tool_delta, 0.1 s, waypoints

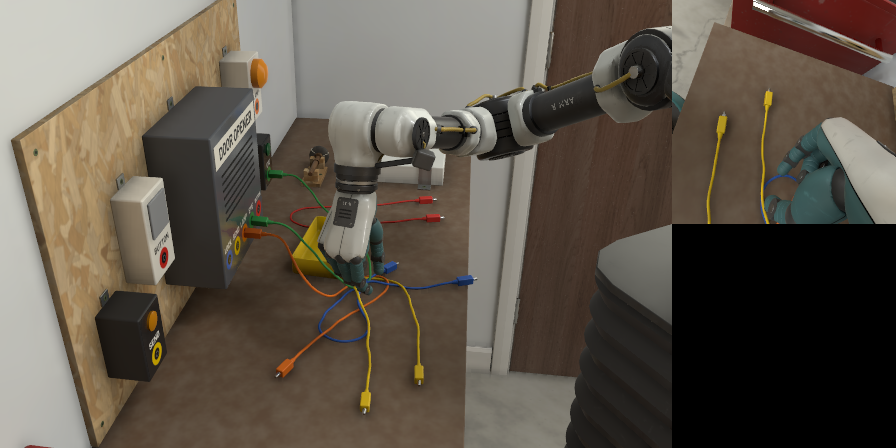R 41 581 878, 27 93 24, -46 35 -81, 12, tips 15 28 124, 15 66 125, 6 43 74, -10 40 66, -21 39 60. Base. Camera 700, -1 49 87, 100 2 0

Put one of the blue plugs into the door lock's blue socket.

R501501500t500500500i500500499m500500500r500501499l500500500 B471454519
